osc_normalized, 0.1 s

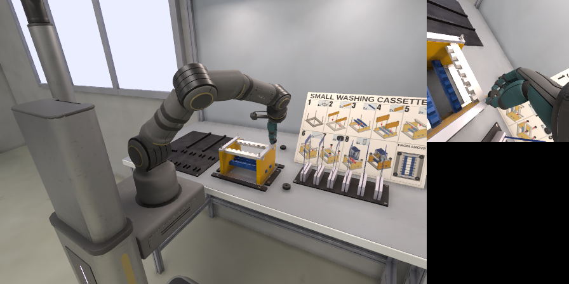R 459 -225 125, -1 0 -100, 93 37 -1, 17, tips 16 25 106, 20 53 104, 3 55 103. Base. Camera -356 -546 502, 74 55 -40, 56 -82 -8

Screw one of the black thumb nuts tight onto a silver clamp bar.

[-0.003, 0.002, -0.003, -0.005, 0.003, -0.264, 0.95, 0.000, 0.000, 0.000, 0.000, 0.000, 0.000, 0.000, 0.000, 0.000, 0.000, 0.000, 0.000]
